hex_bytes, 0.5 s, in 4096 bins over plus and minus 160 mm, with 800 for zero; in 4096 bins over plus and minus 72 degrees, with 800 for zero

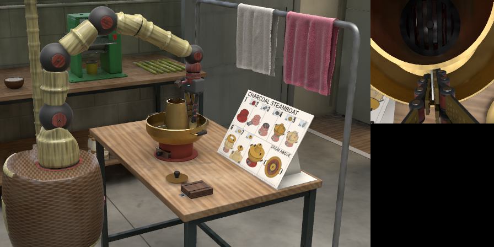R 34 698 2187, -1 100 -1, -64 0 77, 2. Base. Camera 1620, 0 31 95, 100 0 0

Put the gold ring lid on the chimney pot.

800803805800800800B83800800800
